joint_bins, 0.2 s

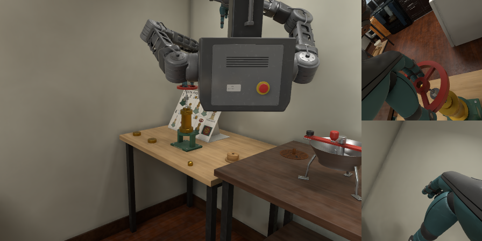R joints 125 16 -75 94 57 -102 80, 517 15 694, 52 1 -85, 84 -19 51, 96, tips 15 -12 123, 21 106 124, 4 106 125, -13 107 122. L joints 122 27 -125 87 -47 109 20, 470 197 351, -1 -2 -100, 89 -46 0, 67, tips 16 -7 125, 24 -88 126, 7 -89 125, -10 -43 56. Torso joints 408. Base. Camera -1128 221 564, 97 1 -25, 1 -100 0

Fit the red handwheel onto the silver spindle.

128 128 128 128 128 128 128 255 128 128 128 128 128 128 128 128 128 128 128 128 124 129 126 126 127 126 128 139 128 128 128 128 128 128 128 128 128 128 128 128 128 128 128 128
